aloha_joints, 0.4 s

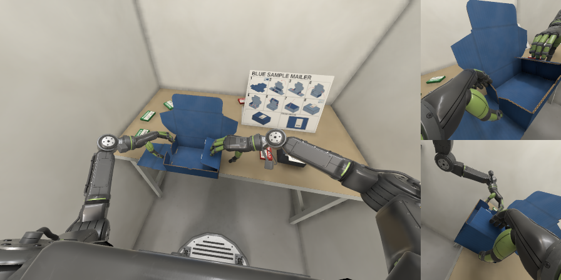R joints 60 40 -77 96 118 -38 -61, 442 0 88, 2 44 -90, 4 90 44, 75, tips 15 2 124, 21 92 125, 4 91 126, -13 92 122, -27 92 108. L joints 10 25 15 93 80 -77 -28, 475 260 66, 4 -60 -80, -85 39 -34, 71, tips 15 -4 124, 22 -91 125, 4 -89 126, -12 -90 122, -27 -91 108. Torso joints 418. Base. Head 7 49. Camera 99 10 584, 65 8 -75, 12 -99 0
[0.182, 0.442, 0.256, 1.627, 1.388, -1.351, -0.484, 0.74, 0.015, -0.004, 0.124, 0.022, -0.091, 0.125, 0.004, -0.089, 0.126, -0.012, -0.090, 0.122, -0.027, -0.091, 0.108, 1.040, 0.692, -1.348, 1.669, 2.064, -0.668, -1.072, 0.78, 0.015, 0.002, 0.124, 0.021, 0.092, 0.125, 0.004, 0.091, 0.126, -0.013, 0.092, 0.122, -0.027, 0.092, 0.108, 0.418, 0.000, 0.000, 0.000, 0.117, 0.850]

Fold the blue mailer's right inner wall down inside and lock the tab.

[0.167, 0.437, 0.262, 1.628, 1.395, -1.348, -0.503, 0.72, 0.015, -0.004, 0.124, 0.020, -0.087, 0.126, 0.004, -0.089, 0.126, -0.013, -0.090, 0.122, -0.027, -0.091, 0.108, 1.039, 0.693, -1.352, 1.668, 2.060, -0.666, -1.069, 0.77, 0.015, 0.002, 0.124, 0.021, 0.093, 0.125, 0.004, 0.089, 0.125, -0.013, 0.092, 0.122, -0.028, 0.094, 0.107, 0.418, 0.000, 0.000, 0.000, 0.117, 0.850]
